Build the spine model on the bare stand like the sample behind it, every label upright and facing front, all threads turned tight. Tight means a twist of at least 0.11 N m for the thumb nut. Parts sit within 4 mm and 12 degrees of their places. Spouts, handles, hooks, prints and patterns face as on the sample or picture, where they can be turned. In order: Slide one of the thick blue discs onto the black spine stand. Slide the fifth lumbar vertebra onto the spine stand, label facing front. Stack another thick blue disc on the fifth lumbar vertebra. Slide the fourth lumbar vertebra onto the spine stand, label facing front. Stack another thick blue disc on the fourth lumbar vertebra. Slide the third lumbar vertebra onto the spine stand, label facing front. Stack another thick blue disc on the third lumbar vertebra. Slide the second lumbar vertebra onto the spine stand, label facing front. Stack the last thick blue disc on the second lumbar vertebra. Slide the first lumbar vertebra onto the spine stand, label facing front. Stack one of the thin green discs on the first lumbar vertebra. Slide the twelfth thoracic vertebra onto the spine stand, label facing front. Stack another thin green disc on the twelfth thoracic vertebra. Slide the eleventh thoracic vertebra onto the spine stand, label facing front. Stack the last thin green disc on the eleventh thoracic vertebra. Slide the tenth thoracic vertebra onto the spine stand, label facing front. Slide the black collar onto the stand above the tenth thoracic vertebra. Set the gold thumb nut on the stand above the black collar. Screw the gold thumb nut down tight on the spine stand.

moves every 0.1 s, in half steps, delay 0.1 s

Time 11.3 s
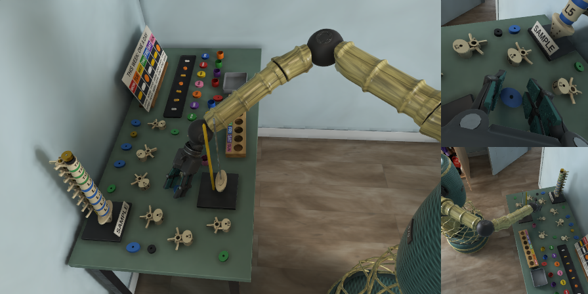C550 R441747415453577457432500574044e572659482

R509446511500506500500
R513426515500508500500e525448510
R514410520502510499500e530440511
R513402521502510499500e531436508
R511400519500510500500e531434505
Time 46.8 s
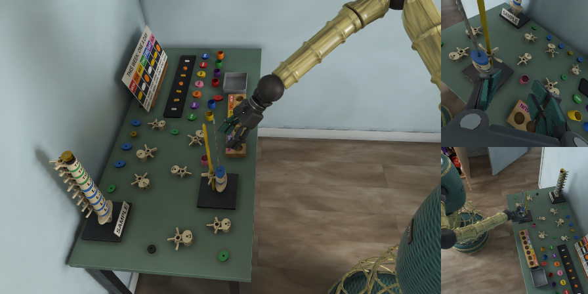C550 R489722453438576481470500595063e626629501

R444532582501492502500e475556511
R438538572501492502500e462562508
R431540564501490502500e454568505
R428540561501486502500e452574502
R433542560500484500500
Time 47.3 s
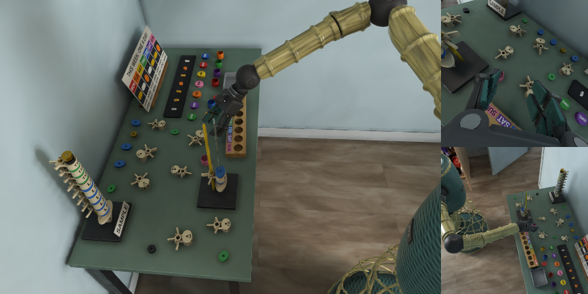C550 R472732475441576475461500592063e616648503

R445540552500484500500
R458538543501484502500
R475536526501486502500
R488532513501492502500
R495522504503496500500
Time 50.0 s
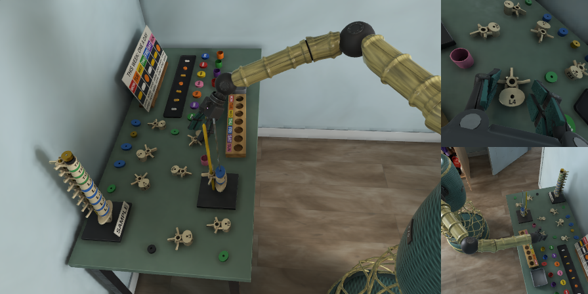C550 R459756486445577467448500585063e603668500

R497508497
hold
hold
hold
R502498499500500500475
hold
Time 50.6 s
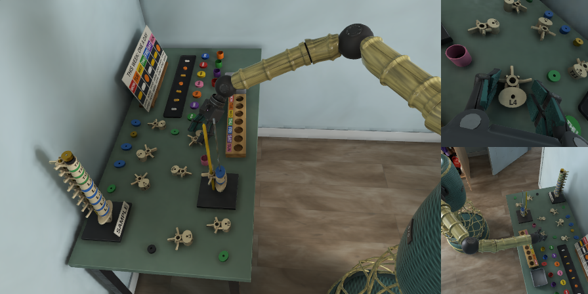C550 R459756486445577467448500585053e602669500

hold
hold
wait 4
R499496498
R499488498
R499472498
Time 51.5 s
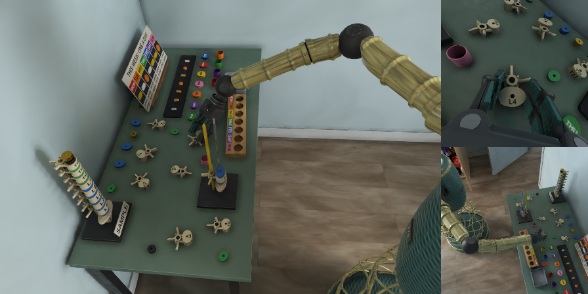C550 R459755486445577467448500585048e603668500

R502454499
R503438492500504500500
R504420483500512500500
R507410471500516500500e523428502
R509404464500518500500e523424499
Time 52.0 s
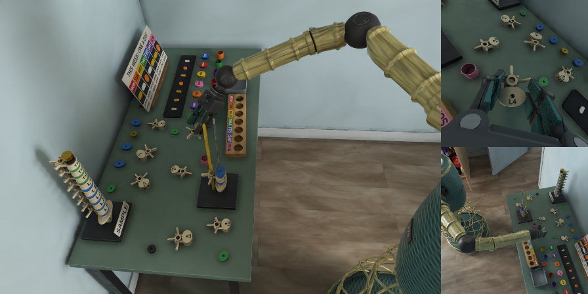C550 R460735481442576472456500590048e607655501

R507406459500518500500e519422494
R506406458500518500500
R505410456500518500500
R504408455500518497500
R504408455500520497500e501410470
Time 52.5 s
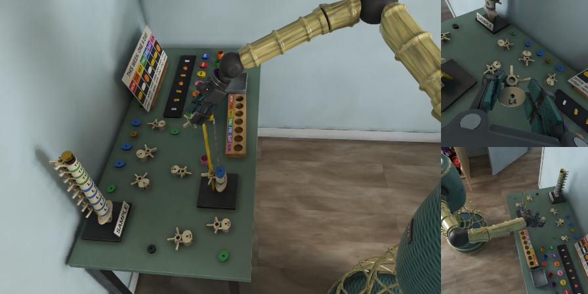C550 R462712471438576481471500596048e610631497

R502408453502520499500e504412468
R502410453500520500500
R501410452499520498500
R503412448500520497500
R504412446502522499500e497410444
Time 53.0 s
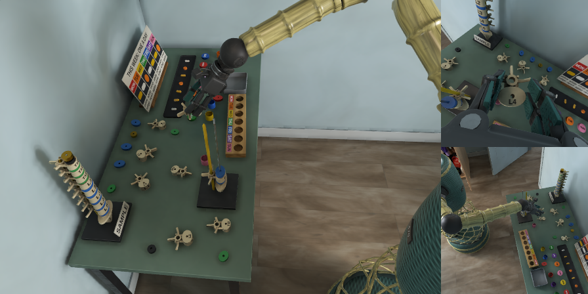C550 R462684456436577495493500600048e611605485

R510416441502524499500e500412442
R516422436500524497500e502412435
R522430434499524498500e506414430
R528436428500524500500e509418427
R534444426502524499500e511422427
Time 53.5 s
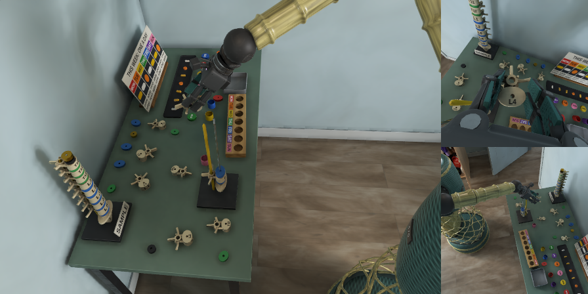C550 R468666440436577508514500599048e613581467

R539452425502524499500e511428427
R538460431500522500500e513440431
R534470442500518500500e513452441
R528478455500514500500e511464454
R521484466500512500500e507474465
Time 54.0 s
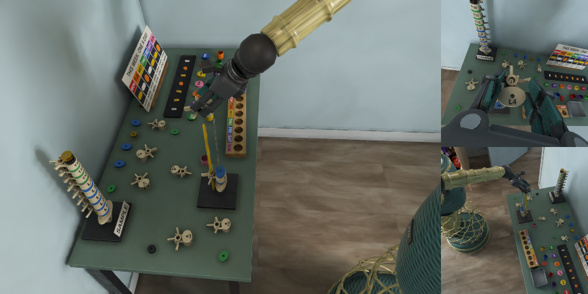C550 R478655422439576522533500594048e616566450

R515488477e505482478
R508492485499504498500e502490487
Re500498494
R500500497500500500500
hold
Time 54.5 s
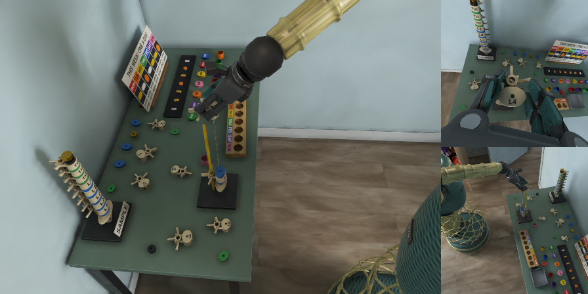C550 R479654419440577523536500593048e617563446

hold
R500500500
hold
hold
hold
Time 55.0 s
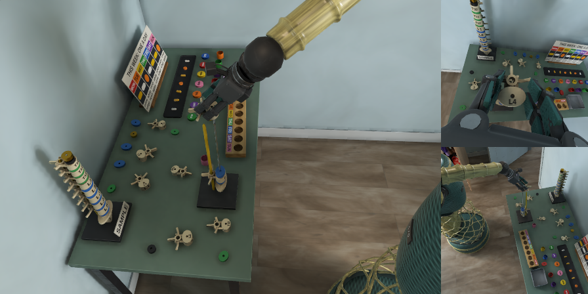C550 R479654419440577523536500593048e617563446

R502504499500500503500
R504512499
R503520500500500503500
R501522502
R500520500498500501500e494504505
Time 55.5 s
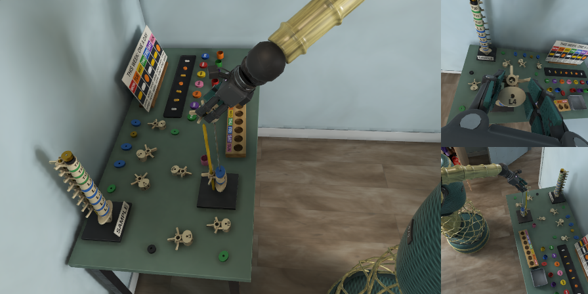C550 R480658420438575523536501593048e617563445

R502514499e495504507
R502510499e497502503
hold
hold
R500500500
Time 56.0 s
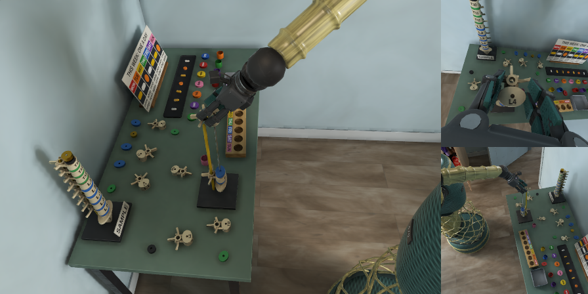C550 R480660419438575522536502593048e616563446

hold
hold
R502508499
R502518499
R500536500
R500552500e473508499
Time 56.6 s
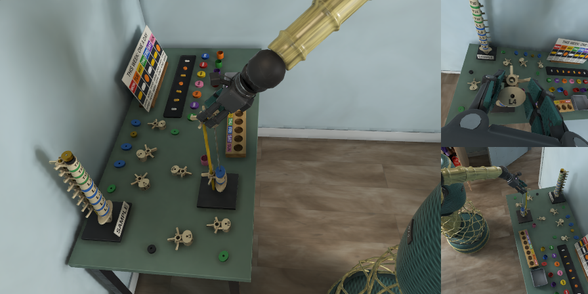C550 R480665420438575522536502593048e614564445

R502570499e464514501
R502582499e456520504
R502592499e448528507
R502598499e445538515
R502602499e441548524
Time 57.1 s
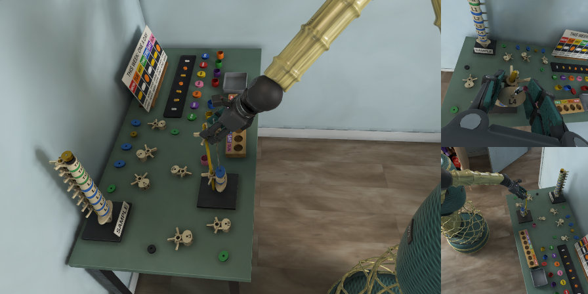C550 R480688420438575523536501593048e601571447

R503600500
R503596500
R503590497
R503578497
R502564499
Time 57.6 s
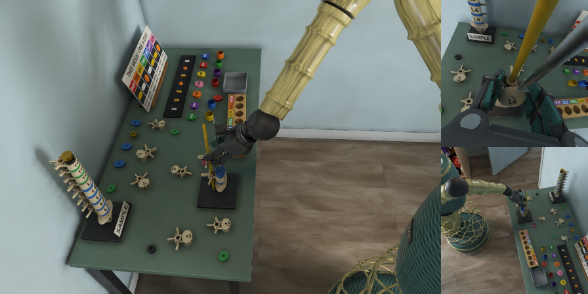C550 R480714420438575523536501593048e586586455

R502546499
R503532500
R503518500
R503510500
hold
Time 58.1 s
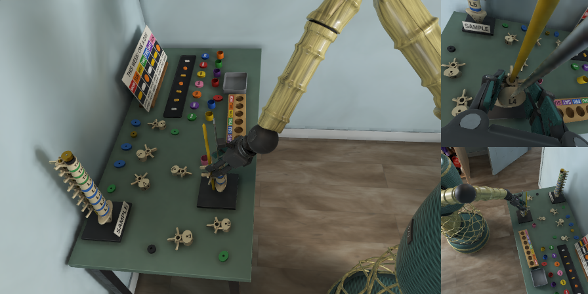C550 R480723420438575523536501593048e581593458

hold
R502500499500500500513
hold
hold
hold
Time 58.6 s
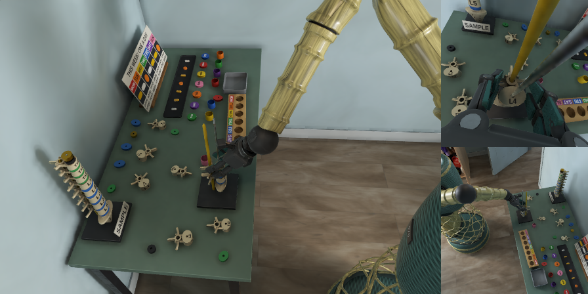C550 R480723420438575522536501593061e581593458

hold
hold
R504498499
R510496497
R522494492
R535490486
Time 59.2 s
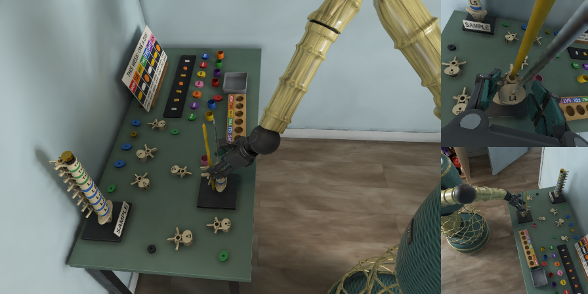C550 R483722419438575523536502593061e583592459

R553486481
R565480481e535476504
R573470493500504500500e549468505
R574458516500506500500e571462513
R573450530500506500500e587460518
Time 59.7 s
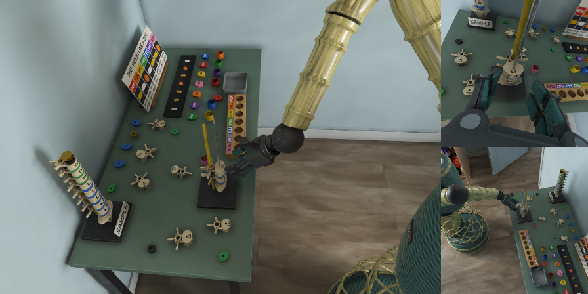C550 R500715417438575524538502593061e596585462

R568446534
R557450530
R548456525
R538466520500502497500
R529474515
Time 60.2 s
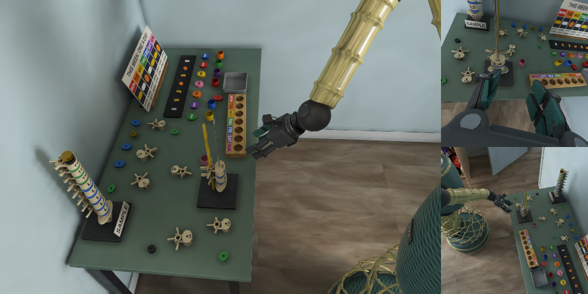C550 R516702425439575525540502592061e619577466

R518482511502502499500
R510490505
R504496502
hold
hold
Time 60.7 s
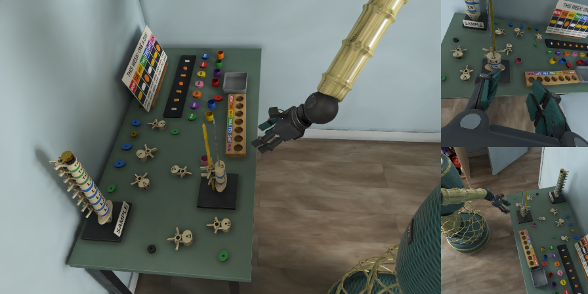C550 R518700426439575525540501592061e624575465

hold
B500500498
B500500491
B500500482
B500500472
R501498502 B500500463
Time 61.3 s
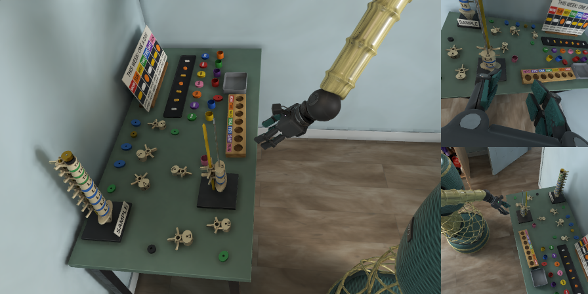C550 R524700433441575529545501589061e631575466

B500500454
B500500447
R503500500 B500500440
B500500433
B500500428
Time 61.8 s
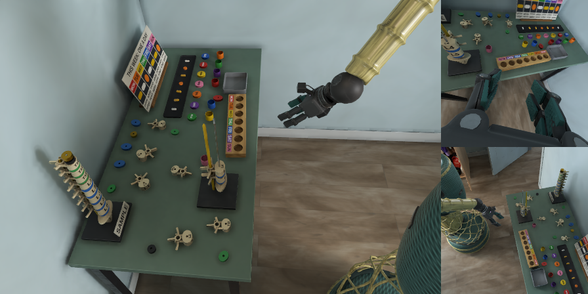C550 R551700457448575541563501578061e663575467

B500500425
B500500422
B500500421
R502498499500502500500 B500500421
B500500422
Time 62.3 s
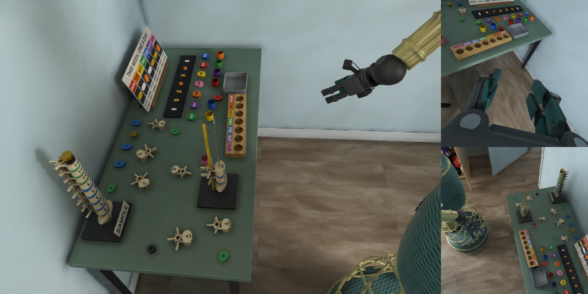C550 R600700481464575555585501553061e705575455

B500500424
B500500427
B500500432
B500500438
R497500500 B500500443
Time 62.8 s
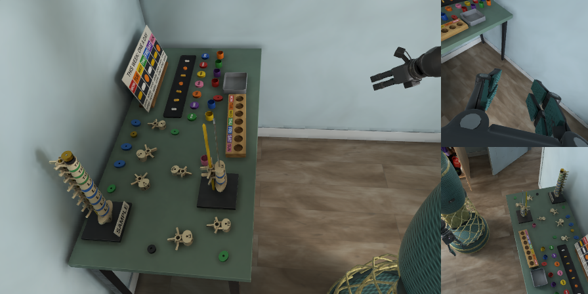C550 R643700487480575563596501529061e739575435

R497500500 B500500451
R497500500 B500500460
B500500469
B500500477
R497500500 B500500487
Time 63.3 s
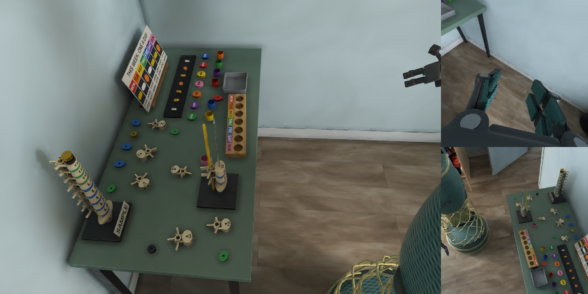C550 R663700487488575565599501517061e754575421

R496500501500498500500 B501500496
B507500500
B515500501
B524500500
B532500500
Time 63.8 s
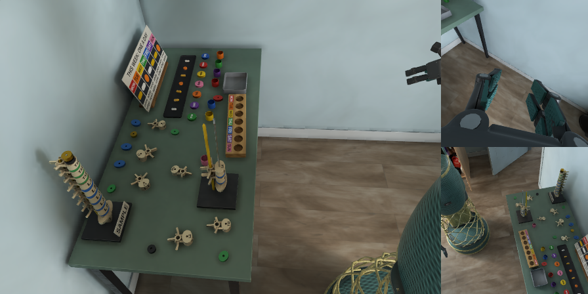C550 R663700493488575565599501517061e753576426

B540500500
B547500499
B554500499
B559500499
B563500499
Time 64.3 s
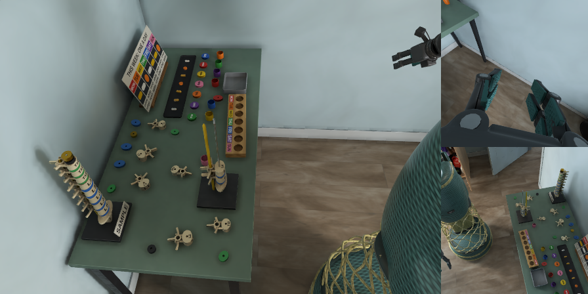C550 R658700519488575565599501517061e749575452

B566500499
B568500499
B570500499
B568500499
B566500499
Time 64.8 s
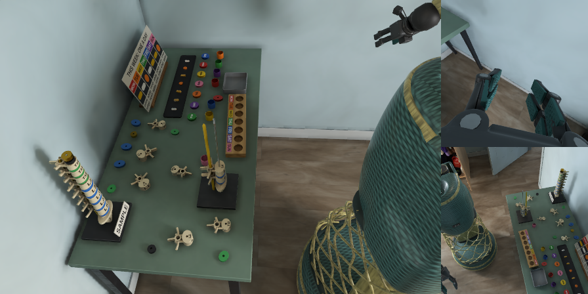C550 R652700557488575565599501516061e742575489

B563500499
B560500499
B555500500
B549500500
B542500499
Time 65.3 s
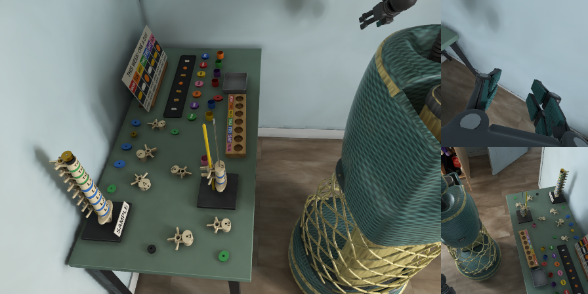C550 R647700588488576564599501516061e737575520

B534500499
B525500500
B517500500
B509500500
B502500503
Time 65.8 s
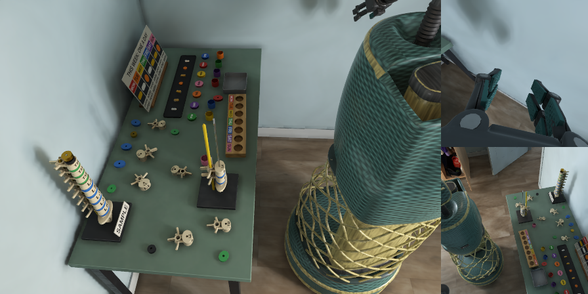C550 R645700600488575565599501516061e735575532

B499500508
B499500515
B500500523
R496500501 B500500530
B499500536
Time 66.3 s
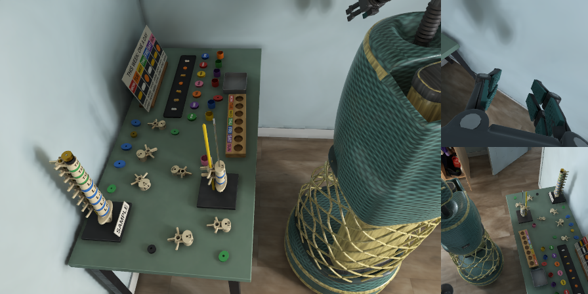C550 R634700601484575564597502523061e728575539

B499500542
B500500548
B500500554
B500500559
B500500564
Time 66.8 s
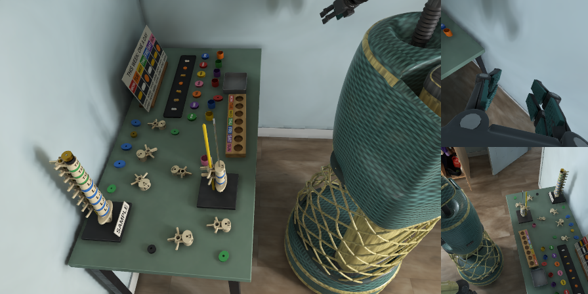C550 R602700599472575559591502541061e706575557

R496500498 B500500568
B500500571
B500500575
B500500578
B500500580
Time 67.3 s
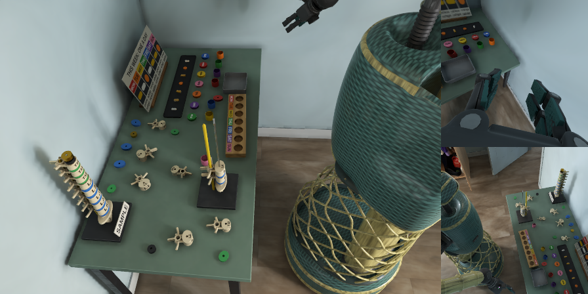C550 R557700585457575549576501565061e669575574

B500500581
B500500582
B500500582
B500500582
B500500581
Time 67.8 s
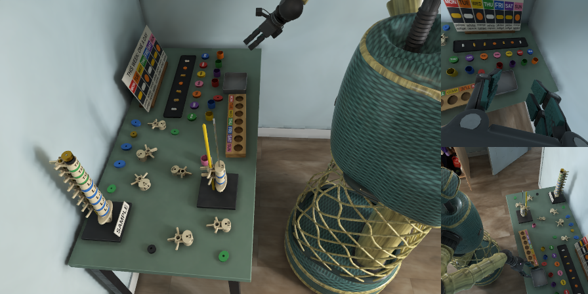C550 R510700553443575532550501587061e623575580

B500500579
B500500577
B500500575
B500500571
B500500566
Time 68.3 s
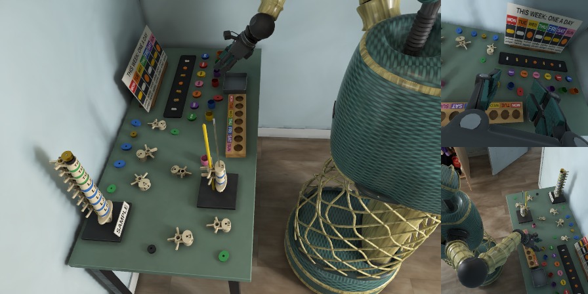C550 R483700518436575516525501597061e581575573

B500500562
B500500557
R501498502 B500500552
B500500546
B500500540
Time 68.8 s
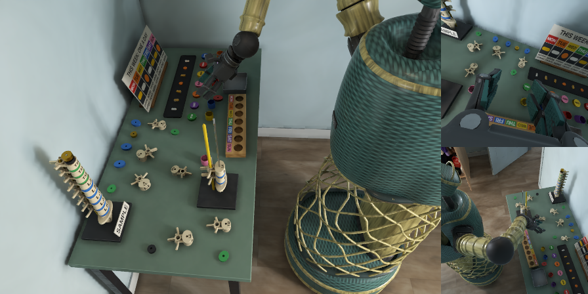C550 R469700486434575502504501600061e553575560

B500500534
R500500500 B500500527
B500500520
R501500502 B500500512
B500500505
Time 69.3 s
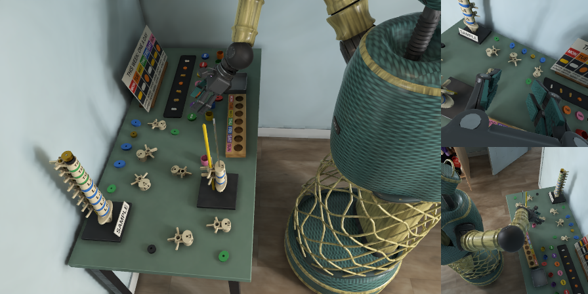C550 R465700471434575496495501600061e542575553

R501500502
hold
hold
hold
R493502498500502500500
R483504499500506500500
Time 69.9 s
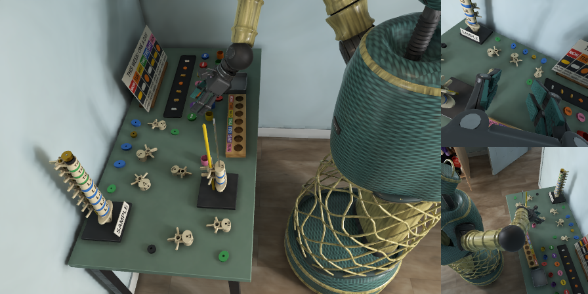C550 R465700471434575495495501600061e541576553

R468508496500514500500
R454510495500520500500
R438516492502526499500
R427520491502530499500
R420522489500534500500
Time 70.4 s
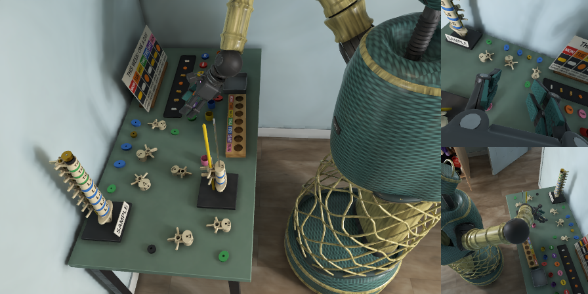C550 R452703470435576508513501599061e529577540

R419524488500536500500
R420526487500536500500
R419528482501534502500
R419532482501534502500
R422534482501534502500e436548428
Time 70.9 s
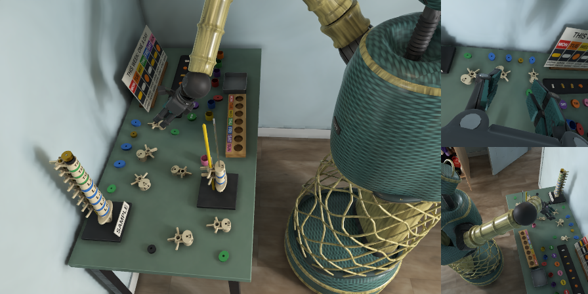C550 R430711466442576529545501589061e511584518

R423536481500534500500e439554434
R425540483500534500500e440558433
R426542481501536502500e442564432
R428544480501534502500e445572436
R430546483501534502500e448578439
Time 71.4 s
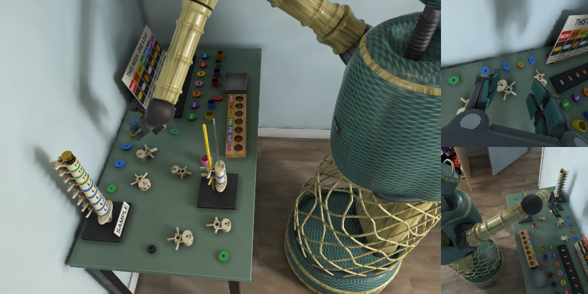C550 R409722461455576547572500569061e495602499

R433548486501534502500e452582441
R434548488500534503500e456584443
R436548489498534501500e458592444
R440546491500534500500e463596447
R444546493501532502500e468600451
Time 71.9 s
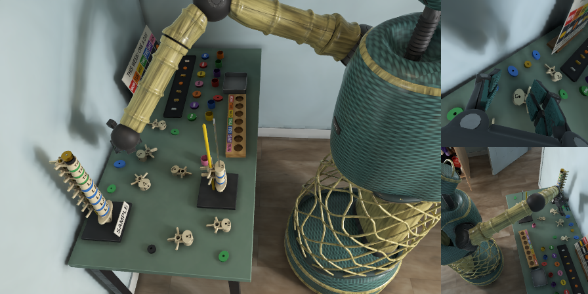C550 R390735457474577559591500541061e483627484

R452540496501528502500
R462534498500524503500
R470526499500520503500
R479520500500516500500
R486516499500514500500
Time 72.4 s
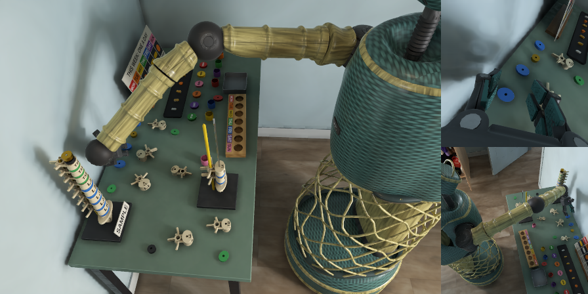C550 R379745456489577563599500517061e478648473

R491512502501512502500
R496506501501506502500
R499504498500502500500
R500500500
hold
